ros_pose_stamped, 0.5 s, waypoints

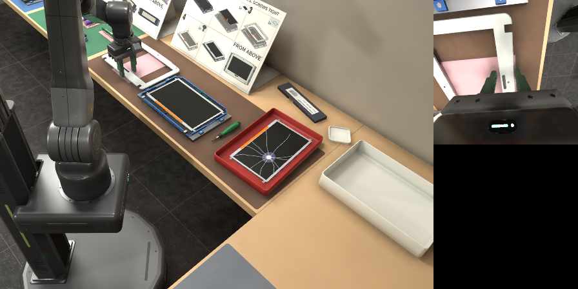R 142 437 24, 0 0 -100, -75 -66 0, 40. Base. Camera 370 -765 900, 7 69 -72, 100 -4 5
pose: {position: {x: 0.1424, y: 0.4366, z: 0.0242}, orientation: {x: -0.910, y: 0.414, z: 0.002, w: 0.001}}
gripper: {position: 0.0400}
base: {forward: 0.0000, left: 0.0000, turn_left: 0.000}

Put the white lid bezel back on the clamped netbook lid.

pose: {position: {x: 0.1409, y: 0.4359, z: 0.0229}, orientation: {x: -0.910, y: 0.414, z: 0.002, w: 0.001}}
gripper: {position: 0.0000}
base: {forward: 0.0004, left: -0.0004, turn_left: 0.000}
